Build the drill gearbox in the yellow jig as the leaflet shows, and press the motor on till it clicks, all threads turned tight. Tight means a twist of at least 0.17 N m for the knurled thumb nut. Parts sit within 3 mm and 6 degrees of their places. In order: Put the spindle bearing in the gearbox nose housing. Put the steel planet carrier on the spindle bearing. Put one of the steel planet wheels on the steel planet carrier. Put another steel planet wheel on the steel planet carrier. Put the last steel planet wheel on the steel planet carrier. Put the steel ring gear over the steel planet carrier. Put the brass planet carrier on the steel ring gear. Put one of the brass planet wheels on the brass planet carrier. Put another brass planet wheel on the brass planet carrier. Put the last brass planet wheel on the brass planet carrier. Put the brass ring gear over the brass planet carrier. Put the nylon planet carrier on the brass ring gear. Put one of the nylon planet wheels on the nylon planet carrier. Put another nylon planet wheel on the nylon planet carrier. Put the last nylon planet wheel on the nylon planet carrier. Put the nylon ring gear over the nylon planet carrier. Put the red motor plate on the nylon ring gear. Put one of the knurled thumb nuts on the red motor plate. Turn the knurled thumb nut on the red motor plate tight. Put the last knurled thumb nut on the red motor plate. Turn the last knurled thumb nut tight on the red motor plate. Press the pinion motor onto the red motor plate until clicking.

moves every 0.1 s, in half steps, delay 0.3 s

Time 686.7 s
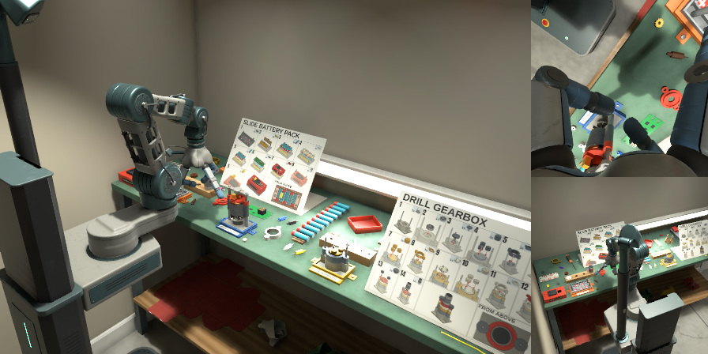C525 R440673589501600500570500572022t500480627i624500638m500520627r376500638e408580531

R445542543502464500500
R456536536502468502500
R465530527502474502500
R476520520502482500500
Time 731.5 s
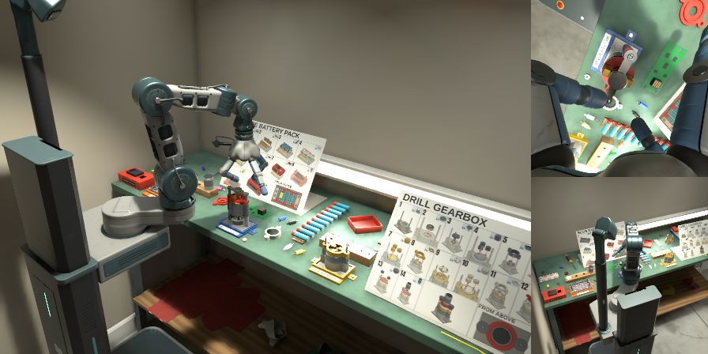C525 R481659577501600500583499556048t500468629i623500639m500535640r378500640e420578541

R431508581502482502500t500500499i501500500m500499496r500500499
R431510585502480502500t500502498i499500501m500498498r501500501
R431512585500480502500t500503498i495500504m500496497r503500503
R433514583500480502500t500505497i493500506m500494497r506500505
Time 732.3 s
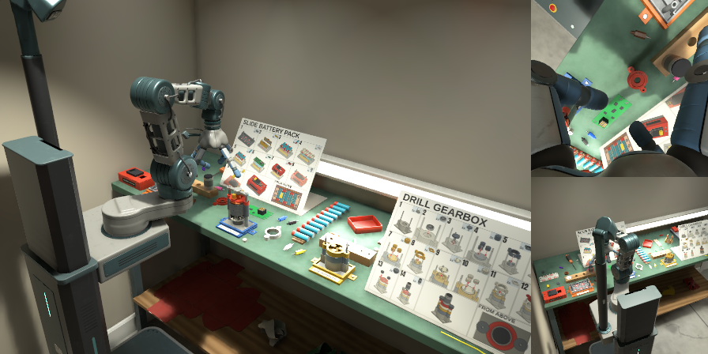C525 R452663611500600499564500577041t500470628i620500642m500530629r380500641e419579550

R437526583502482502500
R437528583502480500500
R437530581500480500500
R437532581500482500500
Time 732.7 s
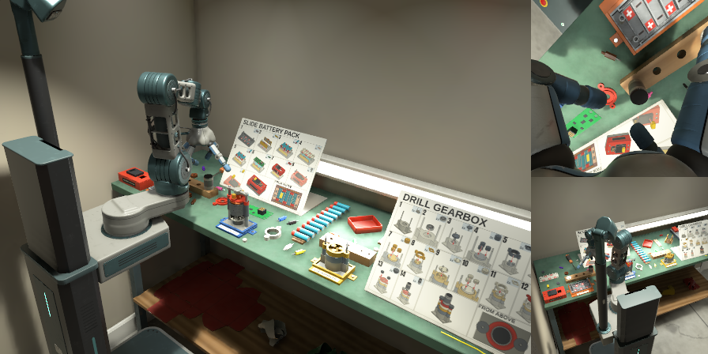C525 R438667629500600500553500585046t500467628i624500638m500533627r376500638e420578563

R439534582502482500500
R442536576502482500500
R446536570502484500500
R453532561502486500500
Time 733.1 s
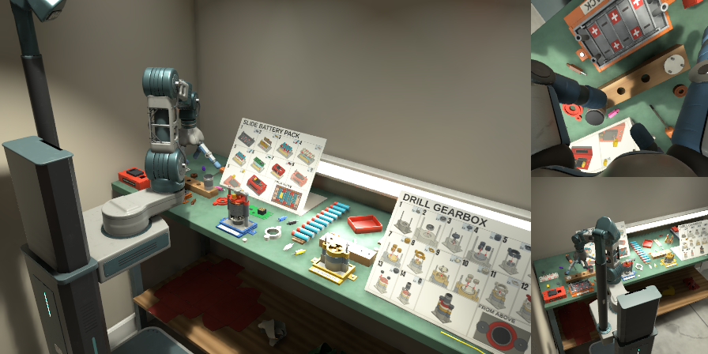C525 R425673646500600499541501591046t500467628i624500638m500533627r376500638e418578582

R460528549502488500500
R471520536502492500500
R480514525502494500500
R489508513
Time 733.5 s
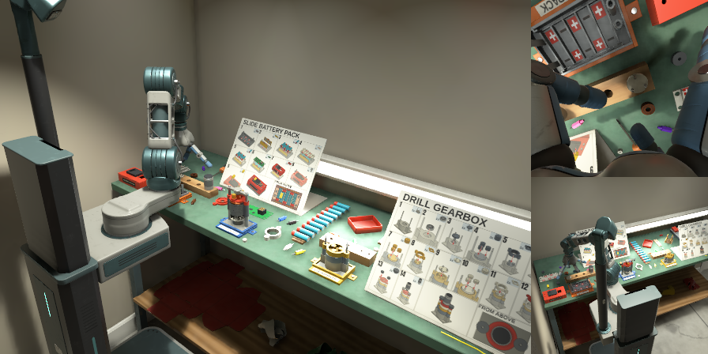C525 R413681661501600499530501596046t500467628i624500638m500533627r376500638e413580598

hold
hold
hold
R502522498500496502500
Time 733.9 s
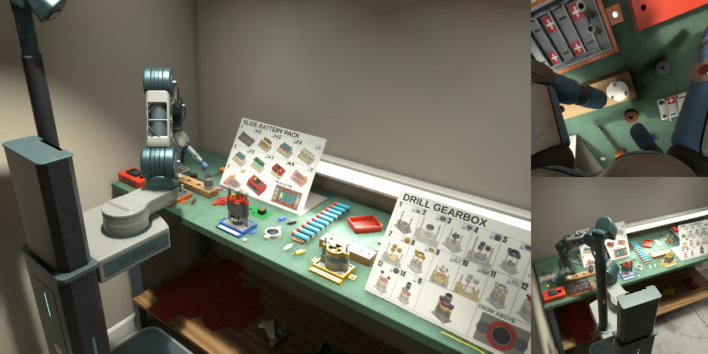C525 R409684667501600500525500597046t500467628i624500638m500533627r376500638e411582604

R500544496500492502500
R500556494500490500500
R498554496500490500500
R500540498
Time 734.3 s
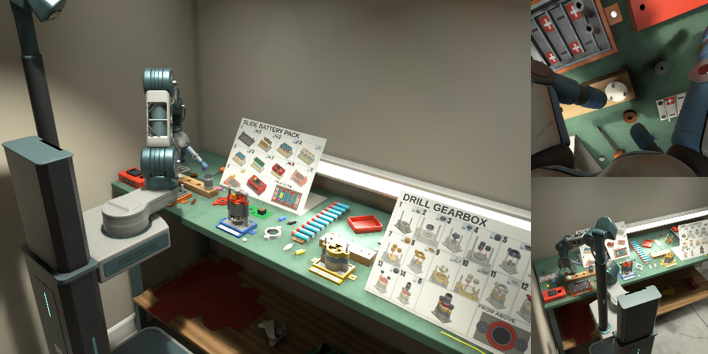C525 R409686667500600500524500597046t500467628i624500638m500533627r376500638e411583605

R502526498500498500500
R500516498
R500510500
hold
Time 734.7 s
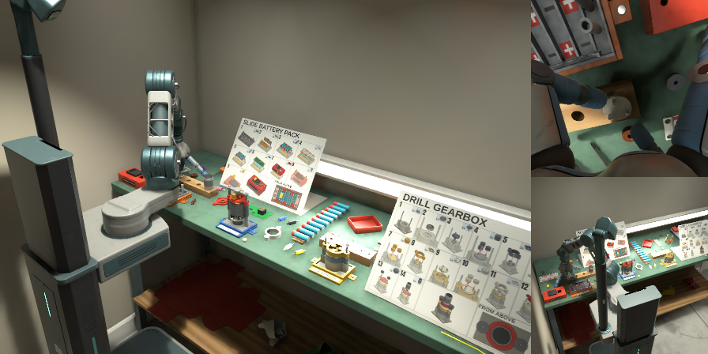C525 R409696666500600500518500598046t500467628i624500638m500533627r376500638e411585610

hold
hold
Rt500505499m500495500
hold
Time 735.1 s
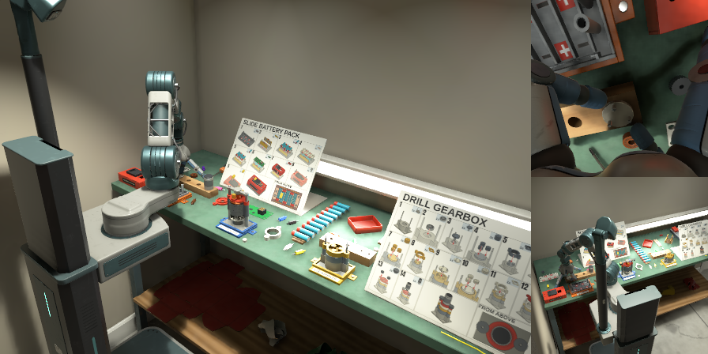C525 R409699666500600500518500598046t500467628i624500638m500533627r376500638e411586612

Rt500505499m500495500
Rt500505500m500495500
Rt500505500m500495500
Rt500505500m500495500
Rt500505500m500495500
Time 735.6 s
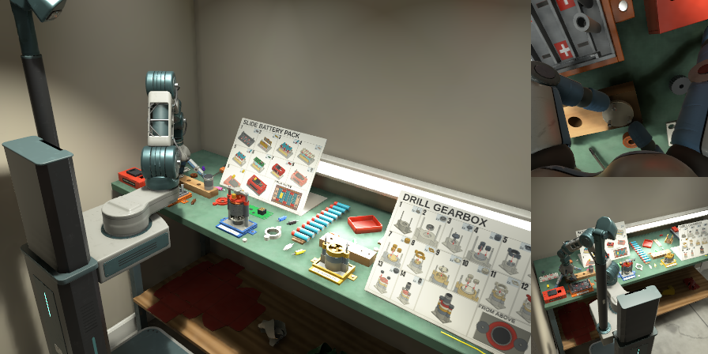C525 R409699666500600500518500598037t500472627i624500638m500528627r376500638e411586612

Rt500500499i499500501m500499499
Rt500501498i495500505m500497497r504500503
Ri493500506r507500506
R500500500t500503499i493500506m500496498
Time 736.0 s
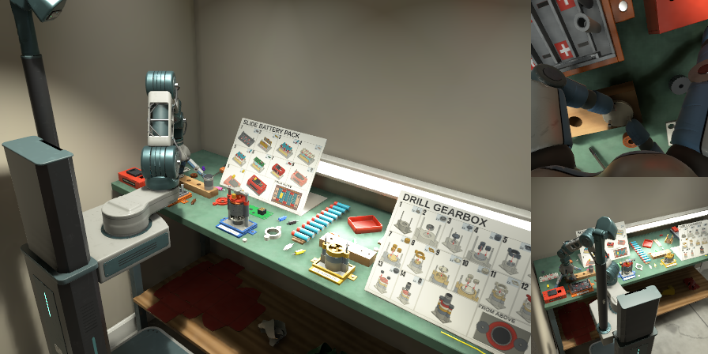C525 R409699666500600500518500598028t500477628i624500638m500524628r376500638e411586612

R500494500i493500505r507500505
R500488500i493500505r507500505
R500482500i493500505m500496497r507500505
R500478500i493500505r507500505
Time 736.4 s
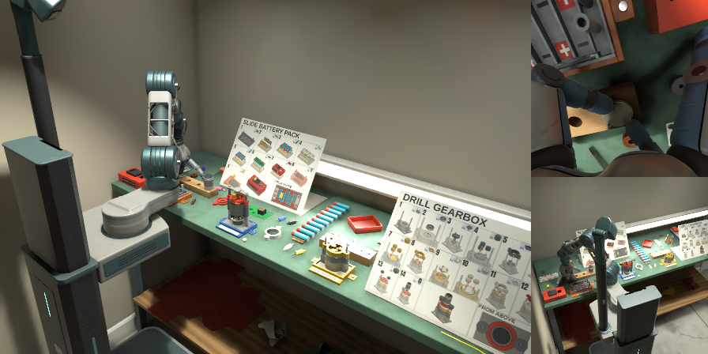C525 R409699666500600500518500598029t500477627i618500643m500524627r381500643e411586612

R500472500i493500505r507500505
R500468500i495500503r507500504
R500466500
R500464498i500500499r504500502
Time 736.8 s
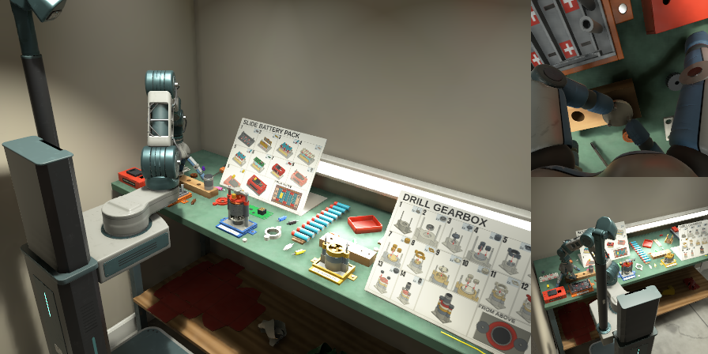C525 R409695666500600500518500598028t500477628i610500649m500524628r389500648e411585610

R500464500i499500500
R500466500i497500501r502500501
R500480500
hold
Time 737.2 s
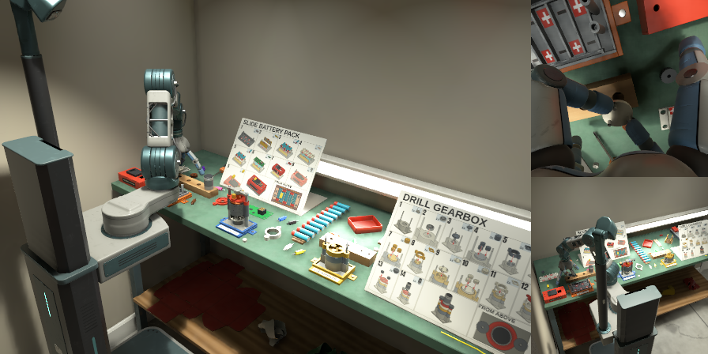C525 R409688666500600500518500598028t500477628i605500652m500524628r396500652e411583606

R500500500
hold
hold
R513494489500498500500
R528486476
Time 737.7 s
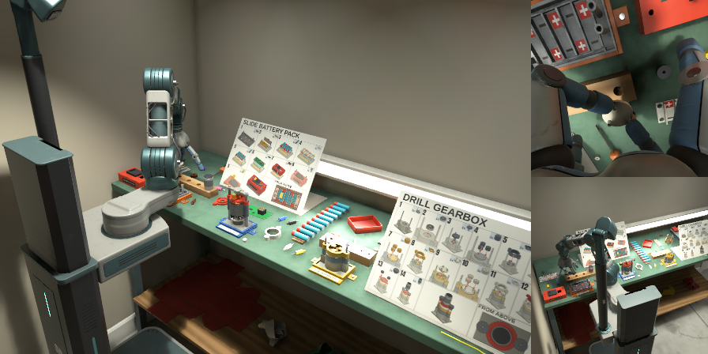C525 R409684666500600500518500598028t500477628i602500653m500524628r398500653e411582604

R543478459500498500500
R554474448500496500500
R565470437
R576468428500496500500
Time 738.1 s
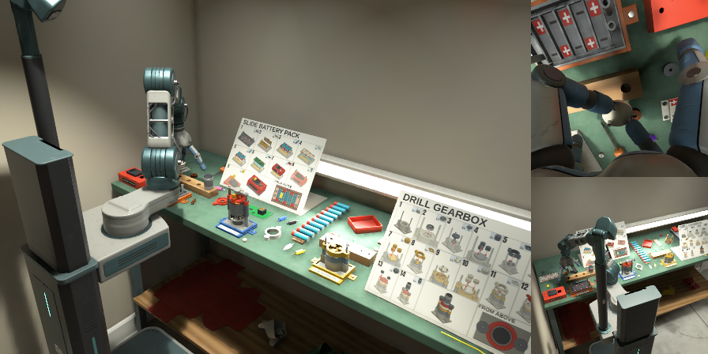C525 R412682663500600500517500599028t500477628i602500653m500524628r398500653e413581601

R578466424
R578468422498498500500e530494420
R576468424498498500500
R578470422498496500500
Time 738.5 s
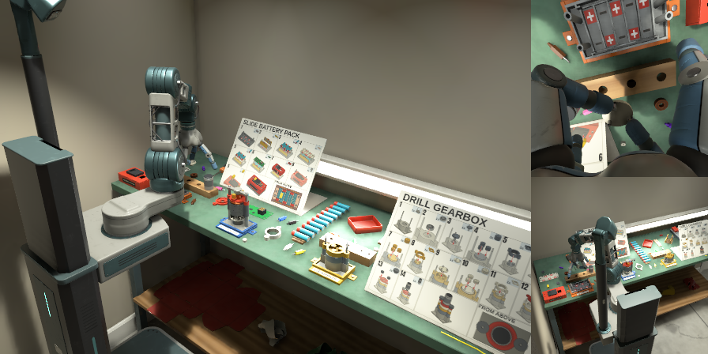C525 R427676649500600501514499599028t500477628i602500653m500524628r398500653e418578587

R576470422
R576472422
R576474420
R576476420498498500500
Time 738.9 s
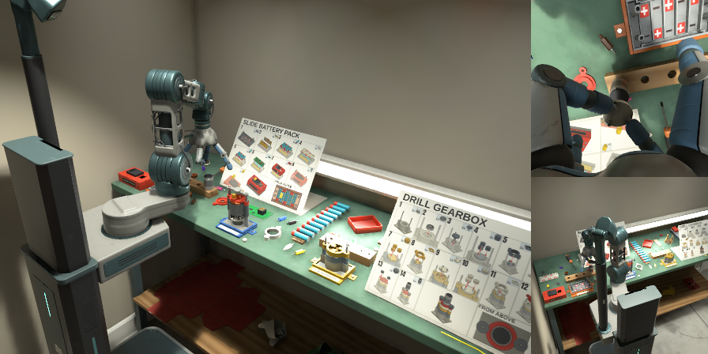C525 R443669633500600501512500599028t500477628i602500653m500524628r398500653e424577570

R575476420
R576478420
R577478418
R575480420500500498500
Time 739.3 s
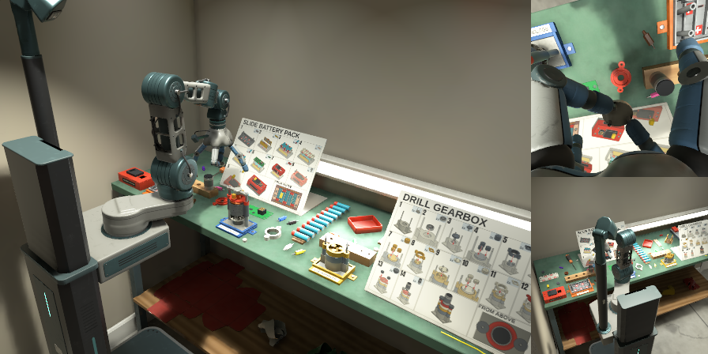C525 R459663616500600500511500599028t500477628i602500653m500524628r398500653e425577557

R575482418
R575484418
R575488416
R575490418
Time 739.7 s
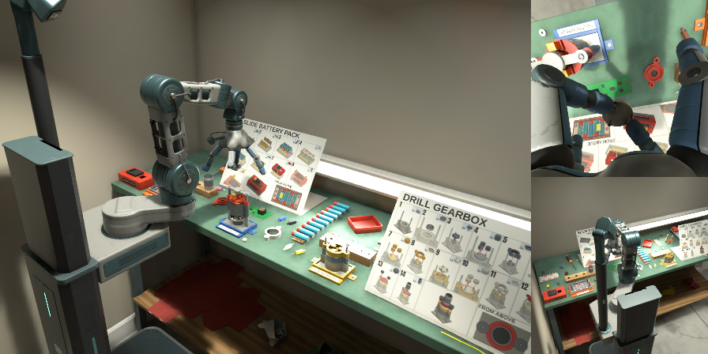C525 R475659599500600501510499599028t500477628i602500653m500524628r398500653e426578549

R575490418
R575492416
R575496416
R575500416
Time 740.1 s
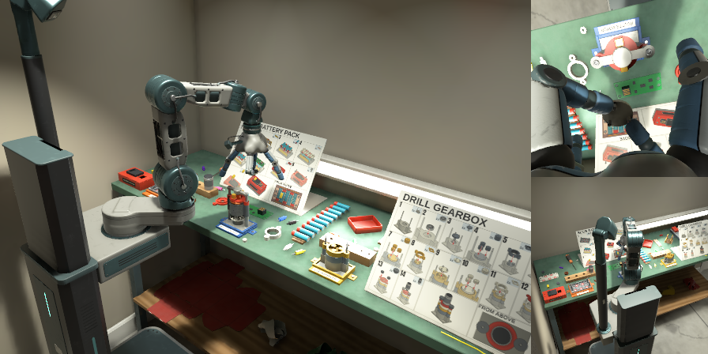C525 R491656581500600501510499599028t500477628i602500653m500524628r398500653e429577545

R575502416498502498500
R575504416
R575508416500504500500
R575510416
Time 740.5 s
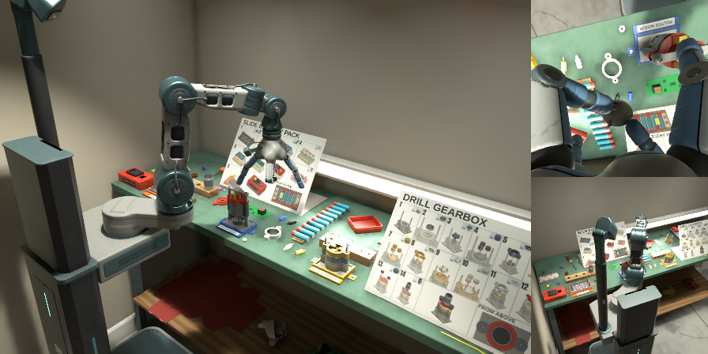C525 R507656563500600500510500599028t500477628i602500653m500524628r398500653e438578542

R575514416
R575518418498502498500
R573522417498504498500
R573526419
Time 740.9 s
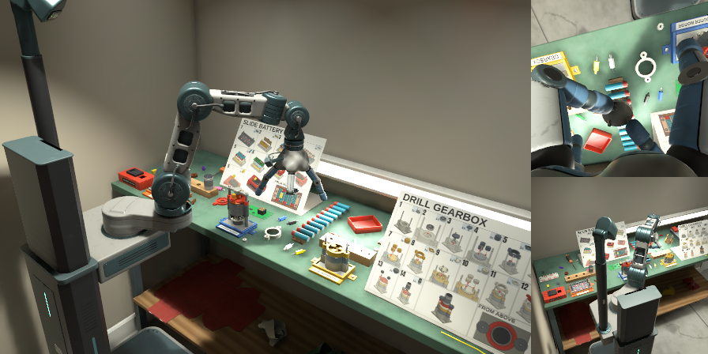C525 R522657546499600501512500599028t500477628i602500653m500524628r398500653e450581538

R570530423500504498500
R566530429
R557528440
R548526452498502496500
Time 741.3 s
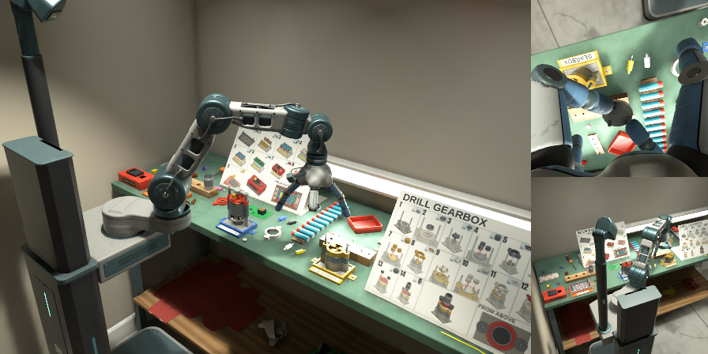C525 R538662528499600500514500599028t500477628i602500653m500524628r398500653e465588532

R535520467
R526518476
R515528487
R504540496
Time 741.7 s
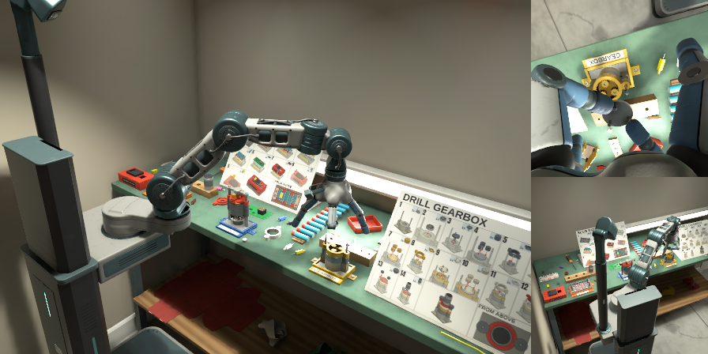C525 R549668516500600500516500599028t500477628i602500653m500524628r398500653e477598526

R500536502
R500522502
R500510502500502500500
hold
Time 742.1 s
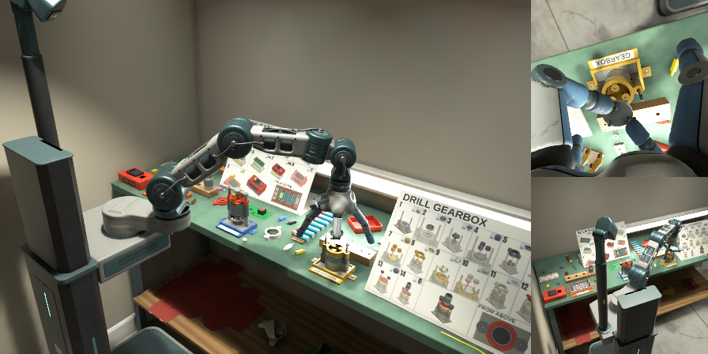C525 R551675513500600500516500599028t500477628i602500653m500524628r398500653e480602525

R500500500500500500500
R500500500
hold
R500504500
R502512498500498500500
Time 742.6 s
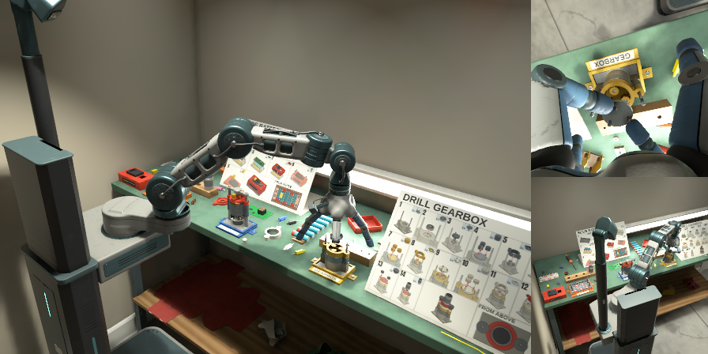C525 R551677514500600500516500599028t500477628i602500653m500524628r398500653e480602525

R502520498500496500500
R502524498
R500524500
R500522500
R500518500
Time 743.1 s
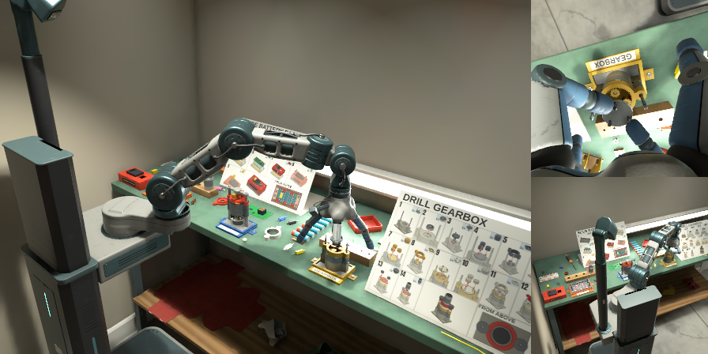C525 R552679513500600500515500599028t500477628i602500653m500524628r398500653e481603524

R500514500
R500510500
R500508500
hold
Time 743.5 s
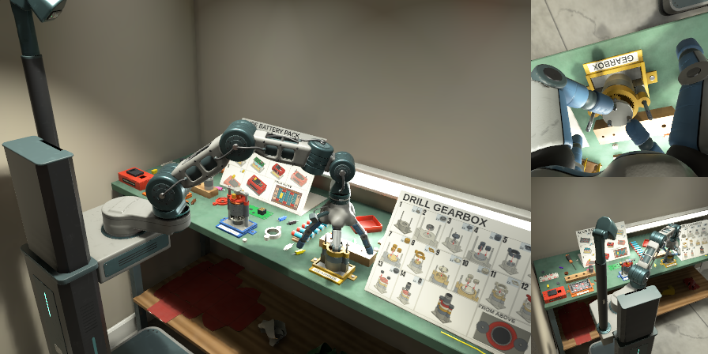C525 R552684513500600500514500599028t500477628i602500653m500524628r398500653e482604524

hold
hold
Rt500501499m500498498
Rt500499500m500499500
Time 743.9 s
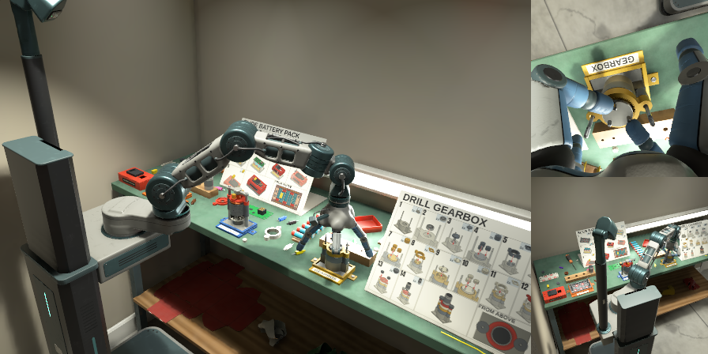C525 R552686513500600500514500599028t500477628i602500653m500524628r398500653e482604524

Rt500498500m500502500
Rt500496500m500505500
Rt500491501i506500497m500509500r494500497
Ri512500493m500507500r487500492
Rt500495500i513500491r483500489
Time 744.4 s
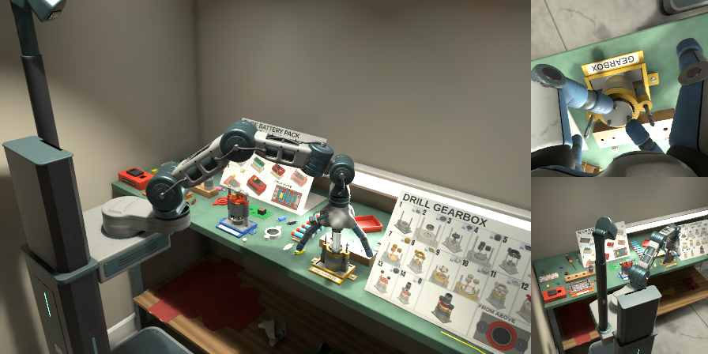C525 R552686513500600500514500599029t500476628i602500653m500524628r398500653e482604524

Ri513500491r486500490
R500498500i510500493r490500492
R500494500i508500494
R498486500i505500496r497500497
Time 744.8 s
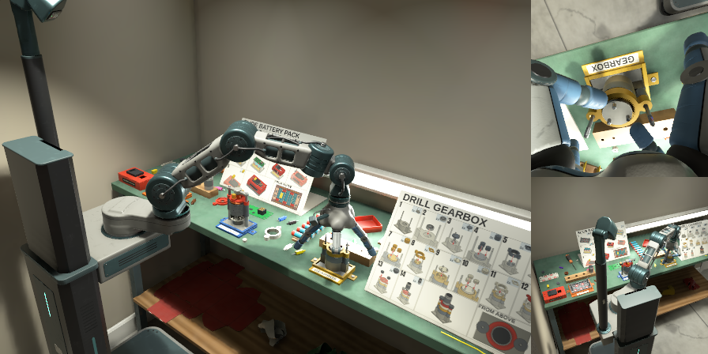C525 R552685513500600500515500599046t500468629i612500648m500532628r387500647e482604524

R498476500r498500498
R500458500
R500436500
R500438502
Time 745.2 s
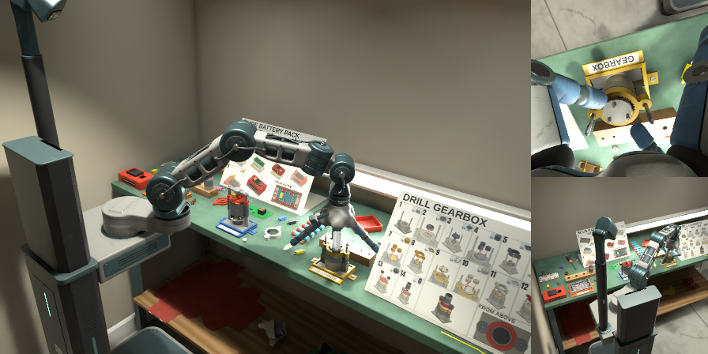C525 R552684513500600500514500599046t500467628i623500640m500533628r377500639e482604524

R498466502
hold
hold
R485504509t500506499m500494499e488488495
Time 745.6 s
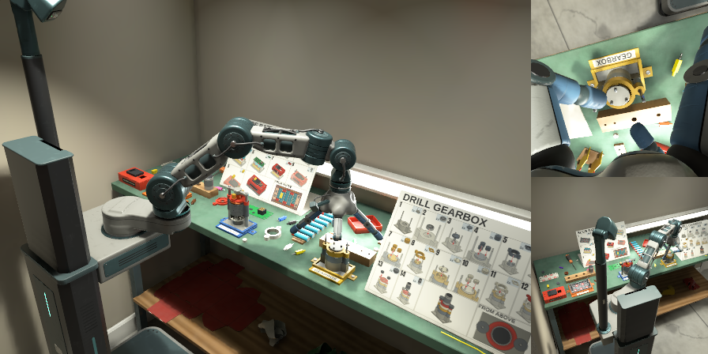C525 R552673513501600500515500599046t500467628i624500639m500533628r376500638e480602525

R470508520t500503499m500498499e472470500
R453514532500498498500t500502499i498500501m500496498r503500503
R442520546500498496500t500505500i500500499m500495500r499500500
R431528559498498494500t500505500i501500499
